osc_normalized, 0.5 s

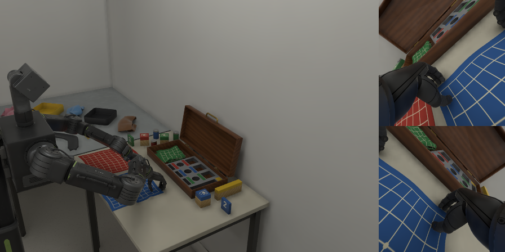R 570 -92 13, 1 0 -100, 100 0 1, 35, tips 12 15 104, 18 62 105, 3 64 105, -10 60 102, -23 62 92. L 568 102 13, 1 0 -100, -100 0 -1, 35, tips 13 -16 104, 18 -63 105, 4 -65 105, -11 -61 102, -23 -63 92. Base. Camera -119 -1412 1048, 50 75 -42, 84 -55 2

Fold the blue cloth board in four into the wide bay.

[0.002, 0.000, -0.001, 0.000, 0.000, 0.000, 0.85, 0.001, 0.078, -0.020, 0.000, -0.051, -0.012, 0.000, -0.042, -0.006, 0.000, -0.025, 0.000, -0.001, -0.021, 0.000, 0.000, 0.000, 0.000, 0.000, 0.000, 0.000, 0.86, 0.002, -0.078, -0.016, 0.000, 0.045, -0.007, 0.000, 0.041, -0.001, 0.000, 0.020, 0.000, -0.001, 0.024, 0.000, 0.000, 0.000, 0.000]
